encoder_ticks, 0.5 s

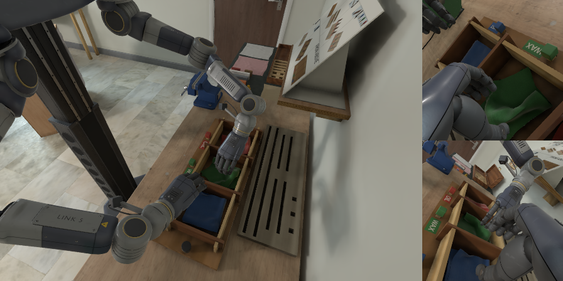R joints 61 73 -108 74 -32 56 82, 487 -172 158, 8 43 -90, 16 88 44, 56, tips 15 11 124, 21 82 126, 4 83 125, -12 83 122, -28 85 109. L joints 11 68 -83 40 105 -73 -87, 550 24 94, 2 5 -100, 32 95 5, 54, tips 15 -12 124, 21 -81 125, 4 -81 125, -13 -82 122, -27 -83 109. Torso joints 741. Base. Camera 654 -435 720, -23 64 -74, 94 35 1
2741,2878,824,2895,1688,2684,2978,56,15,11,124,21,82,126,4,83,125,-12,83,122,-28,85,109,2172,2820,1105,2507,3242,1215,1054,54,15,-12,124,21,-81,125,4,-81,125,-13,-82,122,-27,-83,109,741,0,0,2048

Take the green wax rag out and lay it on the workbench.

2741,2878,824,2895,1688,2684,2978,56,15,11,124,21,82,125,4,83,125,-12,83,122,-28,86,109,2131,2805,1113,2440,3238,1210,991,53,15,-13,124,21,-81,125,4,-81,125,-13,-82,122,-27,-84,109,741,0,0,2048
